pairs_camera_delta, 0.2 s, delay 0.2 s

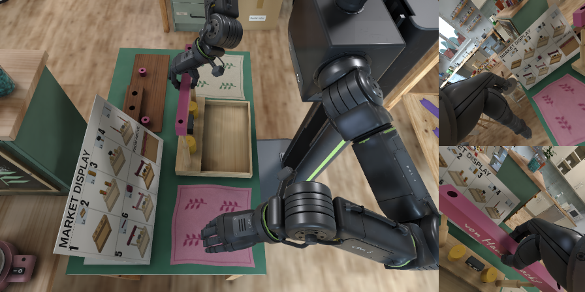R -96 -171 767, -5 47 88, -100 -4 -3, 21, tips 13 20 104, 20 54 105, 5 54 105, -9 35 47, -18 35 43. L 24 169 545, -4 47 88, 100 -4 6, 81, tips 13 10 103, 18 -89 104, 3 -90 105, -11 -90 102, -24 -88 86. Base. Camera 1644, 4 -47 -88

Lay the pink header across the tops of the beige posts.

R: position x=+3 y=+6 z=+1 rotation rx=-0.2 ry=+0.0 rz=-0.1 grip=-15 thumb thumb_x=+1 thumb_y=+15 thumb_z=-4 index index_x=-1 index_y=-7 index_z=-2 middle middle_x=+0 middle_y=-8 middle_z=-3 ring ring_x=+0 ring_y=+0 ring_z=+0 little little_x=+0 little_y=+0 little_z=+0 | L: position x=+0 y=-1 z=+0 rotation rx=+0.1 ry=+0.0 rz=+0.0 | base forward=+0 left=+0 turn_left=+0.0
